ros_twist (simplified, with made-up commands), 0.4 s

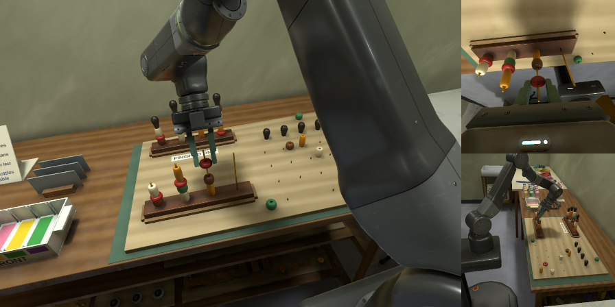R 485 209 160, -50 5 -86, -9 -100 0, 31. Base. Camera 16 243 533, 77 -16 -61, -27 -96 -9

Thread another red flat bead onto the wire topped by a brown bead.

twist: {linear: {x: 0.000, y: 0.000, z: -0.069}, angular: {x: -0.01, y: -0.01, z: 0.00}}
gripper: {position: 0.043}
cmd_vel: {linear: {x: 0.000, y: 0.000}, angular: {z: 0.000}}
